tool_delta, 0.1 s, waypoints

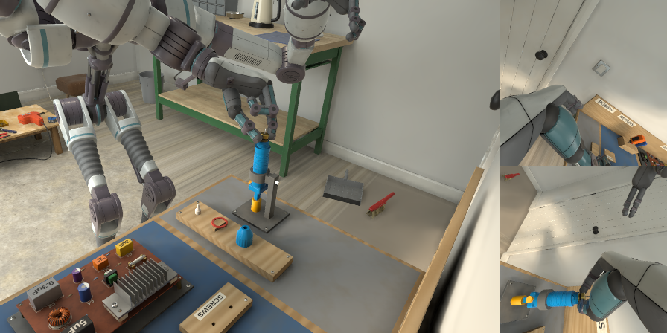R 50 290 641, 39 67 -63, 91 -18 37, 3, tips 18 42 153, 25 74 155, 9 56 79. L 183 87 868, -42 40 -81, -90 -27 33, 119, tips 21 14 152, 30 -130 154, 6 -130 154. Camera 488, 4 50 86, 100 -8 0

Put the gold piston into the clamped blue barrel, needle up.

R502499503500500500501t500500500i501500500m500500500 L500500500
